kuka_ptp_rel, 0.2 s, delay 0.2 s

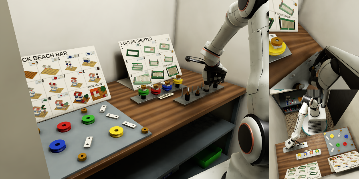R joints 30 24 105 -57 27 64, 611 -373 844, 2 -4 -100, 52 -85 5, 4, tips 25 48 154, 26 83 157, 9 64 89, -14 61 79, -31 59 72. Torso joints 427. Base. Camera -155 471 1330, 81 -41 -41, -45 -89 -1

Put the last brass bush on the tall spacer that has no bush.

GRIP(8.4)
SET_middle({middle_x 0.0, middle_y -2.0, middle_z 9.1})
SET_ring({ring_x 0.2, ring_y -5.4, ring_z 5.3})
SET_little({little_x 0.4, little_y -3.0, little_z 7.0})
